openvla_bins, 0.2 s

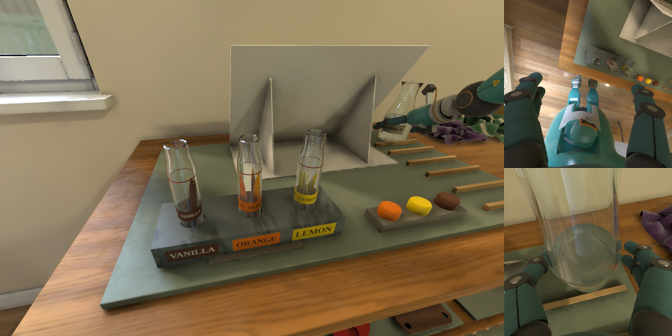R 466 -134 652, -2 3 100, 100 0 2, 104, tips 0 -61 145, 12 60 146, -12 60 147. L -131 -243 105, 0 85 52, 89 -23 39, 126, tips 0 75 145, 12 -74 147, -12 -74 147. Base. Head -27 31. Camera 275, 0 -86 -52

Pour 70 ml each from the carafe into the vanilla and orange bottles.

128 128 128 128 128 128 191 128 129 128 128 127 128 128 126 129 128 128 128 128 128 128 255 128 128 128 128 128 128 128 128 128 128 128 128 128 128
